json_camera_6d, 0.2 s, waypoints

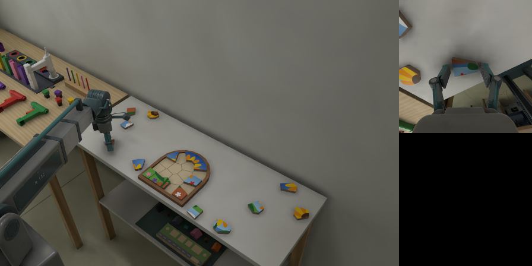R -381 42 1622, 2 75 66, 30 62 -72, 67. Base. Camera 1116, -2 -75 -66
{"arm": {"position": [-0.381, 0.042, 1.622], "rotation": [0.953, -0.215, 0.213, 0.302, 0.624, -0.720], "gripper": 0.067}, "base": [0.000, 0.000, 0.000]}

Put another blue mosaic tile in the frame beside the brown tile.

{"arm": {"position": [-0.381, 0.042, 1.622], "rotation": [0.953, -0.215, 0.213, 0.302, 0.624, -0.721], "gripper": 0.050}, "base": [0.000, 0.000, 0.000]}
